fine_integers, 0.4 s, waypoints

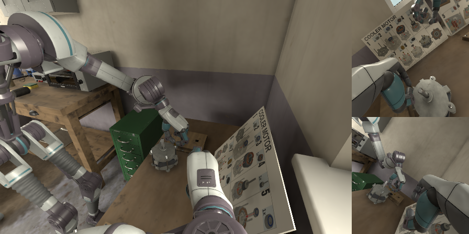R 771 -63 169, -9 56 -82, -14 81 57, 19, tips 24 31 133, 25 86 135, 8 54 93. L 641 148 87, -3 1 -100, -99 17 4, 0, tips 24 -45 133, 27 -69 135, 9 -56 78. Base. Camera 811 -359 535, -27 82 -51, 96 28 -4
77098,-6349,16910,2495,-29447,-9173,1906,2442,3073,13338,2544,8615,13508,841,5424,9253,64129,14839,8702,20130,-23868,-475,0,2390,-4497,13339,2724,-6918,13543,854,-5555,7828,0,0,0

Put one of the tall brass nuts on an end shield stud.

77106,-6357,16879,2494,-29446,-9173,1910,2438,3005,13341,2542,8620,13503,841,5479,9269,64243,14697,7989,13185,-28376,-498,56,2491,-5299,12938,2824,-6118,13143,854,-5557,7817,5,-11,3
